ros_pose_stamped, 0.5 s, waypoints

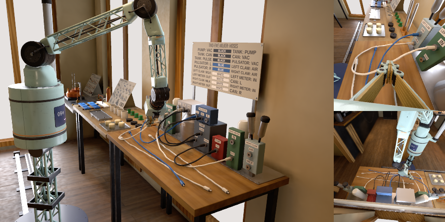R 606 272 113, -31 63 -71, 90 44 -1, 0. Base. Camera 947 -1480 639, -12 96 -24, 99 13 2
pose: {position: {x: 0.6061, y: 0.2719, z: 0.1134}, orientation: {x: -0.492, y: -0.784, z: -0.198, w: 0.322}}
gripper: {position: 0.0000}
base: {forward: 0.0000, left: 0.0000, turn_left: 0.000}

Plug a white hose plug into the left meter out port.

pose: {position: {x: 0.6027, y: 0.2835, z: 0.0922}, orientation: {x: -0.466, y: -0.799, z: -0.190, w: 0.329}}
gripper: {position: 0.0290}
base: {forward: -0.0001, left: 0.0000, turn_left: 0.000}
